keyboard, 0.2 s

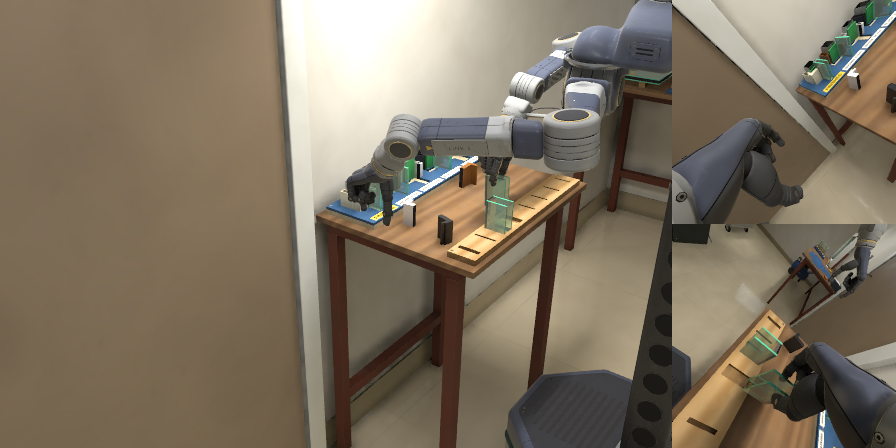R 381 769 1682, -6 99 9, -65 3 -76, 9, tips 15 29 124, 15 63 125, 6 44 67, -10 40 59, -21 40 53. L 59 700 1382, 0 100 0, 56 0 -83, 43, tips 15 -7 125, 15 -86 125, 6 -43 74, -10 -40 66, -21 -39 59. Base. Camera 880, -2 46 89, 100 3 0

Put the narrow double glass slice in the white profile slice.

R> a30 r7 w31 i1 l1 x9 middle 0 0 -1 little 0 1 -1
